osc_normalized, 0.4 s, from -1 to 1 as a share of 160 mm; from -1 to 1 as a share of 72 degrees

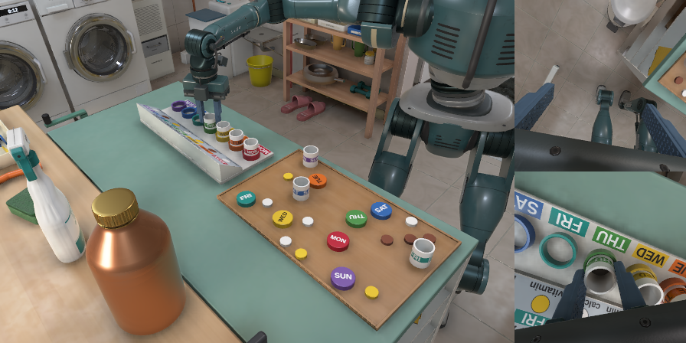R 280 -594 48, -1 -1 -100, -22 98 -1, 35. L 446 242 235, 0 0 -100, 0 -100 0, 110. Base. Camera 1046 -31 596, -69 -38 -62, -45 89 -5

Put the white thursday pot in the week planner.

[0.000, 0.000, -0.006, 0.000, 0.000, 0.000, 0.09, 0.000, 0.000, 0.000, 0.000, 0.000, 0.000, -1.00, 0.000, 0.000, 0.000]
